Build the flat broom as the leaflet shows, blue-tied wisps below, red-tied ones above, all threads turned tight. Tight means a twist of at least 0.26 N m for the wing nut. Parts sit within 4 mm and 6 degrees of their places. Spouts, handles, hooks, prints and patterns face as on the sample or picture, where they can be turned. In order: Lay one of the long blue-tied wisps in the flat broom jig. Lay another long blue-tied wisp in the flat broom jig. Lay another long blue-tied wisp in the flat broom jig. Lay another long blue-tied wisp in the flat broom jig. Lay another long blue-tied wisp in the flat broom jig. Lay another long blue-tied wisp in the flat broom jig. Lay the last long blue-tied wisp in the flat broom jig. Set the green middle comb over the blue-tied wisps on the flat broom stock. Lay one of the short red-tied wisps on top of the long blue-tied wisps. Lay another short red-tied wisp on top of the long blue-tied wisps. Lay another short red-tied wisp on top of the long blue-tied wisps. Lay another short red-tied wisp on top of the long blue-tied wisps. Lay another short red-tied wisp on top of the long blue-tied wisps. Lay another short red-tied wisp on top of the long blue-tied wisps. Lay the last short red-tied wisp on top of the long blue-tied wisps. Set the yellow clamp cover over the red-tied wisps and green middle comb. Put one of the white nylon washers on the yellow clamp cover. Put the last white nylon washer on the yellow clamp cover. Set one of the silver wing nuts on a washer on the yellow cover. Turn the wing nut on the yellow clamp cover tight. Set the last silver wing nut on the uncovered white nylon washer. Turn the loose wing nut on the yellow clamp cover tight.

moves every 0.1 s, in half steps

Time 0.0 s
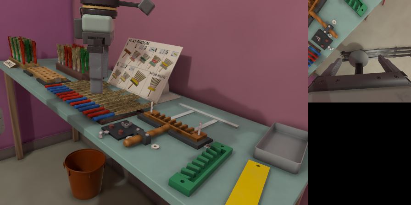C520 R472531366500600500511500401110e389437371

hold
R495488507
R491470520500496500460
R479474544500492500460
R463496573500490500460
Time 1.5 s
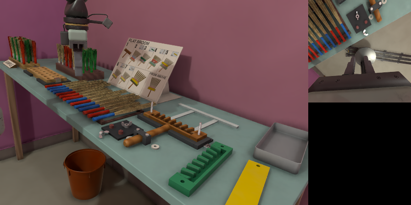C520 R442542425500600499535499406025e380436378

R455530593502490500500
R455530593502490502500
R455530593500488502500
R455528593500488500500
R453528593502490500500
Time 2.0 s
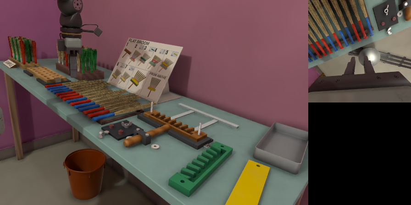C520 R429550451500600499545499411025e387439389

R454528591502490500500
R455530593500490500500
R453530593500488500500
R453530593502488500500
R454528591502490500500
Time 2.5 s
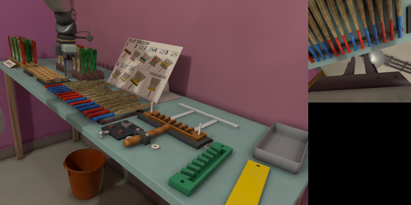C520 R415559477500600500554500416025e394446405

R454528591500490500500
R455530593500490500500
R455530593502490500500
R454530591502488500500
R452528591502488500500
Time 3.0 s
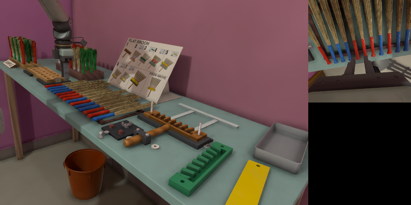C520 R402567503500600500562500422025e395458425

R453528593502490500500
R454530591500490500500
R456532590500488500500
R463530573502490500500
R474528551502494500500
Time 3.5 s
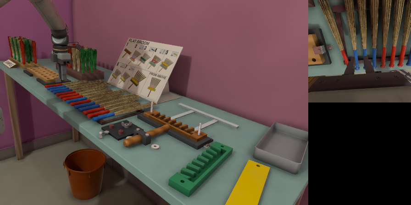C520 R390575525500600500570499428025e391475444

R486518529
hold
hold
hold
R500502500
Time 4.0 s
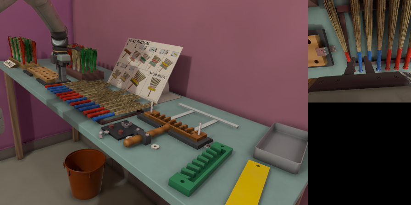C520 R389577528500600500570500429025e390478447

R502514502
R504526501
R502532502500502500500
R502534500
R500530500
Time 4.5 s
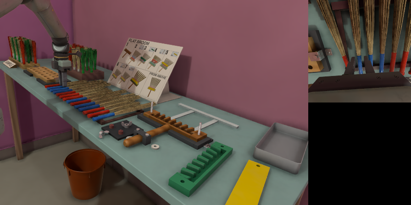C520 R390585528500600500569500428025e390482449

R500522500
R500512500
hold
R500500500
R500500500500500500475
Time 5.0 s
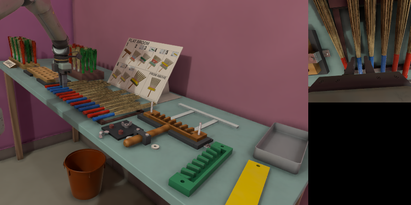C520 R390587528500600500569500428024e390483450

hold
hold
hold
R500486500
R500462500
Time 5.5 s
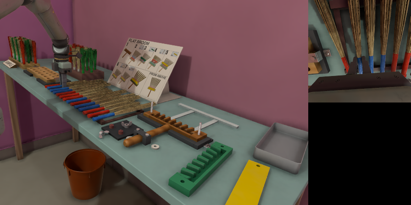C520 R390585528500600500569500428013e390483449

R506436497
R515412491500498500500
R531404481500496500500
R549412466500496500500
R565436453498496502500
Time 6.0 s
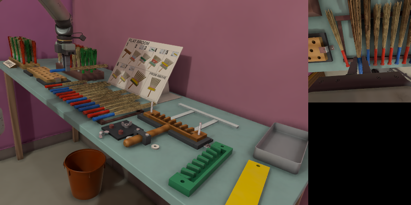C520 R399562522500600500571500430013e392470440

R576460445498496500500
R583480440500496500500
R587492435500496500500
R588500433500496500500
R589502435
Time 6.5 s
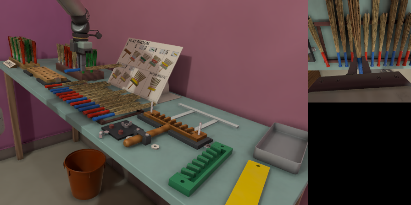C520 R422558505500600500574500433013e402462426

R589500435500498500500
R587502435498496500500
R587500435500496498500
R587500435500496498500
R587500435
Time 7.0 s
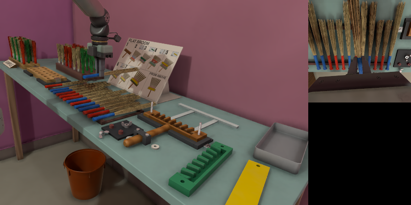C520 R447558487500600500576500435013e411459415

R589502435500498500500
R589500435500496500500
R587500435500496500500
R587502435500496500500
R589500435
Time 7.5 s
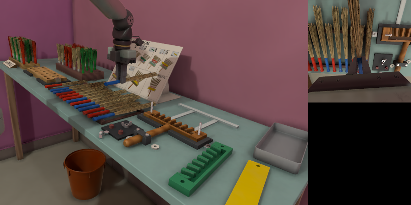C520 R472558468500600500578500438013e420460406

R592500442500496498500
R596500458500496498500
R603502483500496500500
R605504509500496500500
R600514528500496498500
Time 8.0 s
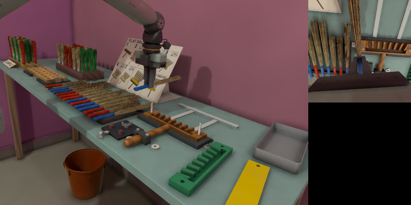C520 R500559463500600500581500441013e434472404

R593530537500496498500
R576554532500496498500
R554582517500496498500
R531584505
R516566501502498500500
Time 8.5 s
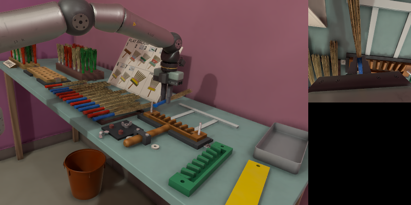C520 R516576468500600499583500443013e445499414

R508538501
R502516500
hold
hold
R500500500
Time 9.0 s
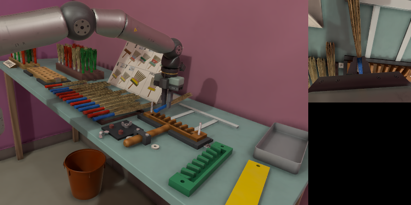C520 R516580468500600500583500444013e446502414

R500508500
R500524500
R500534502
R500532502
R500522500500500500510
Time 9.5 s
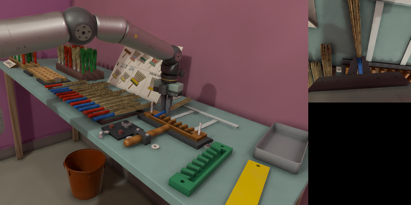C520 R516587468500600500583500444013e447506415

R500510500500500500506
hold
hold
R500488500
R500466500
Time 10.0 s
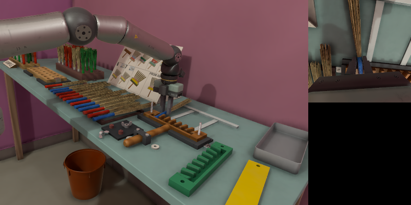C520 R516585468500600500583500444019e447506415

R483450507
R451446522500502500500e479432493
R425458535500504500507
R411480539500506500500
R406496542500506500500
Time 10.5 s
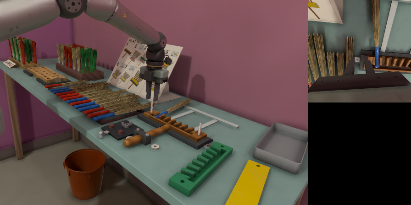C520 R499575476500600500581500441026e440489415

R404498544500504500500
R404498544500504502500
R404498544500506502500
R404498542
R404498542500504500500
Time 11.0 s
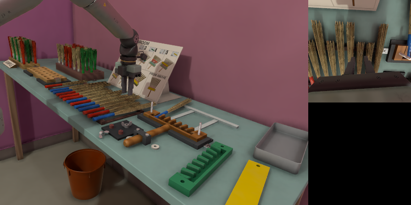C520 R472575488500600500578500438026e428477420

R404500544500506500500
R404498544
R406498544500504500500
R406498544500506500500
R404500544500506502500
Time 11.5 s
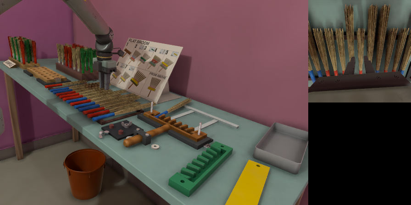C520 R445575500500600500575500434026e415471427

R404498542500504502500
R404498542500504500500
R404498544500504500500
R406498544500504500500
R406498542500506500500
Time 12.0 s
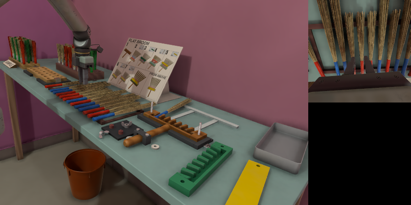C520 R418574512500600500572500430026e403470435

R404500542
R406504544500504500500
R423508537500504500500e472518527
R445514525500504502500e483518521
R470516513e488512514
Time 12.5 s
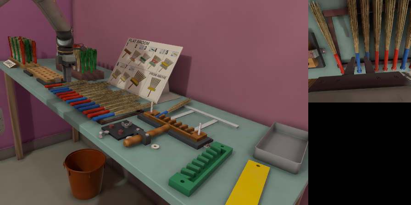C520 R397576521500600500569500428026e393473442

Re495504507
hold
hold
R500500500
R500506500
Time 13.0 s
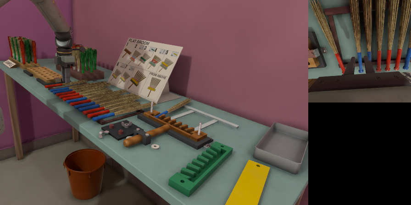C520 R396577522500600500569500428026e392474443

R500520500
R500532500
R500536500
R500532500
R500526500
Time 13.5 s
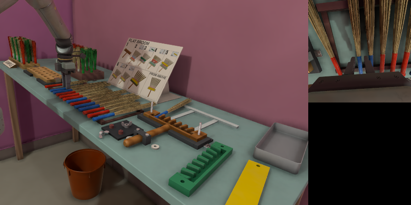C520 R396585522500600500569500428026e393478445

R500518500
hold
R500500500
R500500500500500500475
R500500500
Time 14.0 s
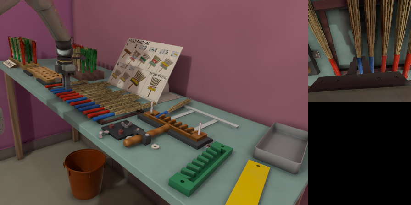C520 R396587522500600500569500428013e393479446

hold
hold
R500496500
R500476500
R504452497
R518428487500498500500
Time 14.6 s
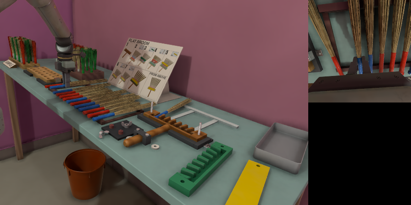C520 R396581522500600500569500428013e393476444

R536418474
R555434454500498500500
R569460440500496498500
R576482433
R577494428498498500500
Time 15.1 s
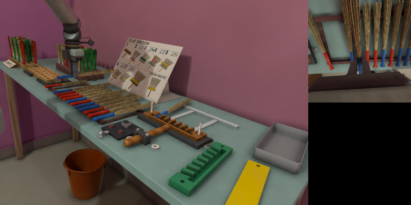C520 R412567508500600500571500430013e398464431

R577500426
R577500426500498500500
R577500426500496500500
R577502426
R577502428500498500500
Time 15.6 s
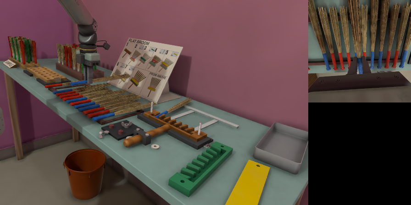C520 R434567488500600500573500431013e407458418

R579500428
R581500428500498498500
R582502432
R585500439500496500500
R590500445
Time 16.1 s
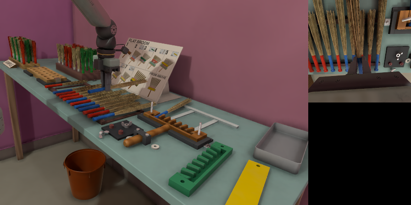C520 R457567469500600500575500433013e416457407

R596502454500498500500
R599502463500498498500
R603502475500498498500
R605500485500496500500
R607502495
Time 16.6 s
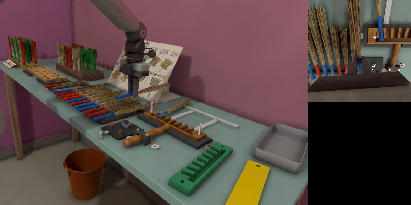C520 R485567460500600500576500436013e429466404

R606502503500498498500
R606504513500498498500
R605510519500498498500
R594530517500496498500
R579548509
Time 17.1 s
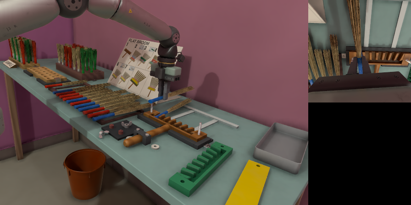C520 R514571463500600499578500438013e444492410

R553552503502498498500
R528544499
R510522498
hold
R500498500
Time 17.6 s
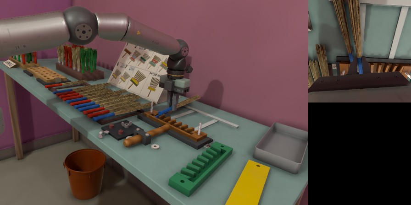C520 R521580463500600500579500438013e448505413

hold
R500504500
R500516502
R500530502
R500532502
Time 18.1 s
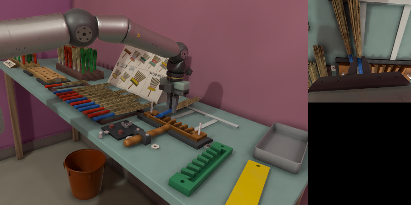C520 R522583463500600500579500438013e448507413

R500528500500500502510
R502518500500500502506
hold
hold
R500496500
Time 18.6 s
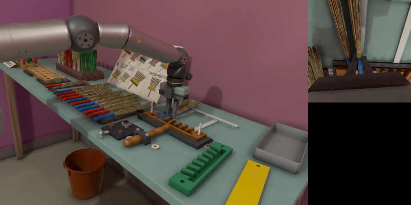C520 R522587463499600500579500438019e449510414

R500476500
R494456503
R468448513502500498500
R437452527502502498507
R417466536e465412496
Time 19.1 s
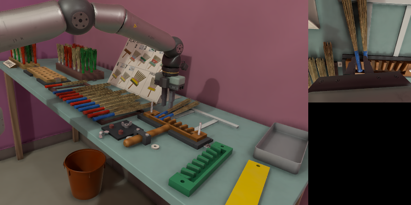C520 R515577466501600501578500438026e444496413

R408488542500504500500
R404498542502504500500
R402498545502504500500
R406498542502504500500
R406498542
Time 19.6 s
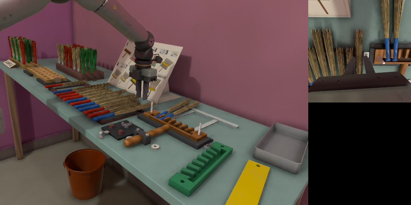C520 R488575478502600502576500435026e433479415

R404498542502502500500
R404500542502504500500
R406498542
R406498542502502498500
R406498542502504498500
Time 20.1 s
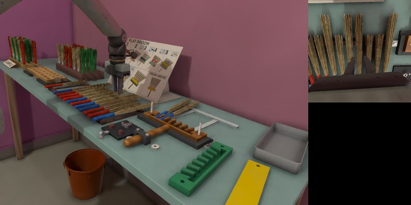C520 R461575489503600504574500433026e420469420

R404498542
R406498542500504500500
R404500542502504500500
R404498542502502500500
R406498542502502500500
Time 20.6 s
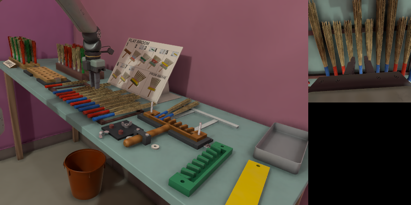C520 R434574501504600505572500431026e407465427

R406498544502504498500
R406498542
R406502542502502500500
R413506539502504500500
R432512530
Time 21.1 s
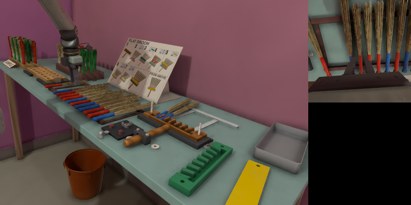C520 R408575512506600506570500428026e393465435

R457516519
R481512509
hold
hold
hold
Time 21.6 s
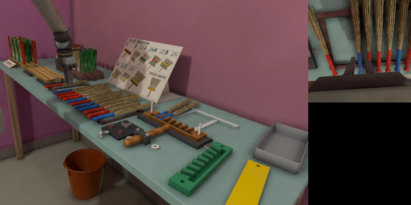C520 R402577515506600506569500428026e391467437

R500512500
R498526500
R498534502
R500536502
R502530502
